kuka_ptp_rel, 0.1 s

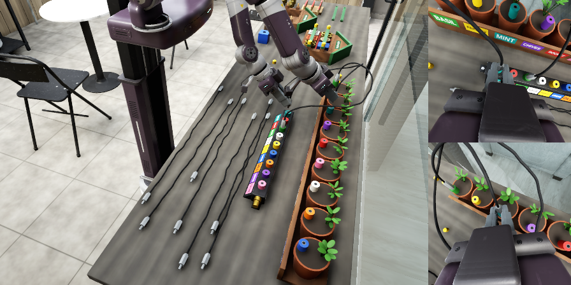R joints 1 51 38 55 -81 -25 52, 661 -106 163, 58 41 -70, 59 -81 2, 13. L joints -45 47 66 34 -91 32 132, 520 -99 98, 70 5 -71, 9 -100 2, 13. Torso joints 891. Base. Camera 611 -1025 742, -27 67 -69, 93 37 0

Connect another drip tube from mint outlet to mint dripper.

R: PTP_REL {A1 -0.03, A2 0.80, A3 0.01, A4 -0.66, A5 0.37, A6 -0.01, A7 -0.38}
R: GRIP(0.0)
L: PTP_REL {A1 0.03, A2 1.19, A3 -0.49, A4 -0.72, A5 -0.01, A6 -0.01, A7 -0.01}
L: GRIP(0.0)
